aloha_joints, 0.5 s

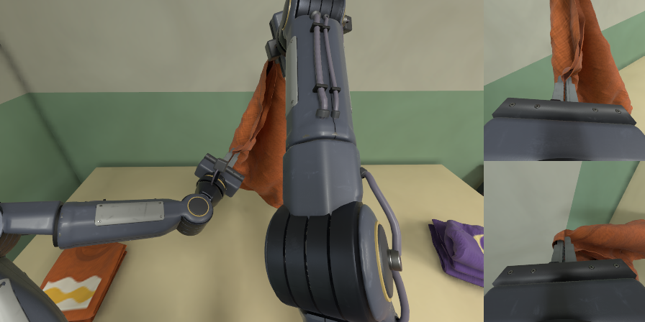R joints 117 -46 85 43 43 58 66, 635 -92 608, 92 3 -39, -37 -30 -88, 2. L joints 24 35 64 118 20 -51 -90, 563 22 371, 94 -35 5, -29 -84 -46, 3. Torso joints 476. Base. Head 0 36. Camera 61 1 707, 81 0 -58, 0 -100 0
[0.422, 0.610, 1.124, 2.053, 0.345, -0.883, -1.575, 0.03, 2.036, -0.804, 1.478, 0.755, 0.751, 1.005, 1.154, 0.02, 0.476, 0.000, 0.000, 0.000, -0.002, 0.620]

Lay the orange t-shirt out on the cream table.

[0.581, 0.480, 1.172, 2.053, 0.300, -0.637, -1.643, 0.04, 2.011, -0.730, 1.578, 0.811, 0.664, 0.984, 0.758, 0.00, 0.477, 0.000, 0.000, 0.000, -0.002, 0.621]
